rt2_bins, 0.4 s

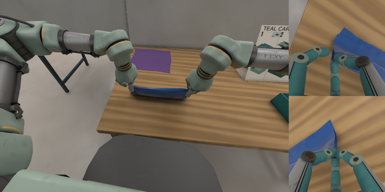R 495 -146 891, 30 0 -95, -83 -50 -26, 0, tips 0 -8 144, 0 2 147, -11 2 145. L 495 140 891, 30 0 -96, 82 -51 25, 12, tips 0 3 143, 22 -12 146, -9 -11 142. Base. Head 9 49. Camera 103 12 1278, 65 10 -75, 15 -99 0

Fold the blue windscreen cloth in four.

0 110 128 107 127 119 128 226 128 128 128 128 128 128 128 128 128 110 128 107 129 119 128 255 128 128 128 128 128 128 128 128 128 128 128 128 128 128
